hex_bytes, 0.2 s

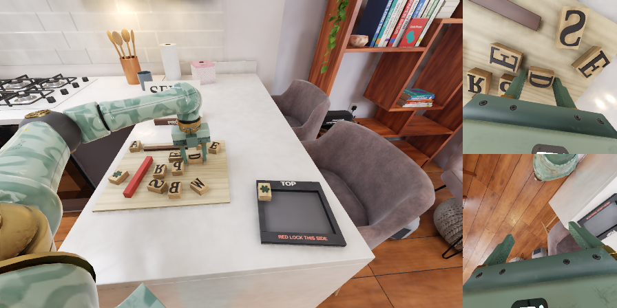R 336 179 2, 0 100 0, -83 0 56, 110. L -124 409 475, -1 100 -1, 97 1 23, 54. Base. Head 34 39. Camera 433, 0 63 77, 100 0 0

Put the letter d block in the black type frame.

8008008008008008000008047F98037FB81A7E5E00800800800800800
